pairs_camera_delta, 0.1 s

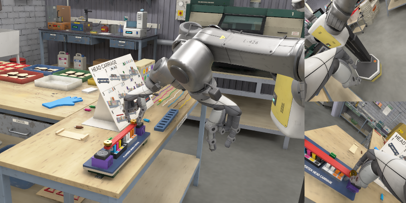R -71 70 1206, -5 95 31, -95 -15 29, 9, tips 16 33 134, 18 68 135, 7 48 68, -11 47 60. L 171 105 773, -5 95 31, -86 12 -49, 17, tips 15 -27 134, 16 -74 135, 7 -47 80, -11 -43 71. Base. Camera 551, 5 -95 -31

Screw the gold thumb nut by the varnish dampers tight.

R: position x=-1 y=+0 z=+0 rotation rx=+0.0 ry=+1.0 rz=+0.3 grip=-9 thumb thumb_x=+6 thumb_y=+45 thumb_z=-23 index index_x=+7 index_y=-42 index_z=-24 middle middle_x=+0 middle_y=+0 middle_z=+0 ring ring_x=+0 ring_y=+0 ring_z=+0 | L: position x=+0 y=+0 z=+0 rotation rx=-0.1 ry=+0.0 rz=+0.0 thumb thumb_x=+0 thumb_y=-1 thumb_z=-1 index index_x=+0 index_y=+0 index_z=+0 middle middle_x=+0 middle_y=-1 middle_z=+0 ring ring_x=+0 ring_y=+0 ring_z=+0 | base forward=+0 left=+0 turn_left=+0.0
